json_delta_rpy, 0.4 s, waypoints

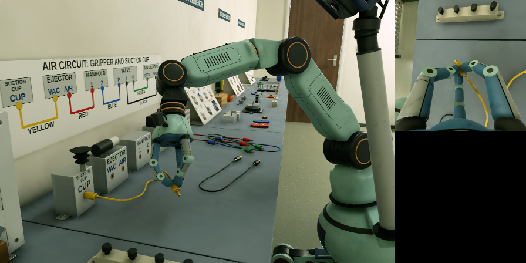R 405 473 92, -22 53 -82, 83 -34 -44, 6, tips 0 -8 141, 12 4 143, -12 4 143. Base. Camera 176 1053 371, 28 -92 -26, -96 -29 0

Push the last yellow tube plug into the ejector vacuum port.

{"arm": {"position": {"x": 18.8, "y": -13.8, "z": -0.3}, "rotation": {"roll": -10.5, "pitch": -22.7, "yaw": 26.9}, "grip": 0.07, "thumb": {"thumb_x": 0.0, "thumb_y": 11.7, "thumb_z": -7.1}, "index": {"index_x": -29.0, "index_y": -9.0, "index_z": -21.0}, "middle": {"middle_x": 29.0, "middle_y": -8.9, "middle_z": -20.9}}}
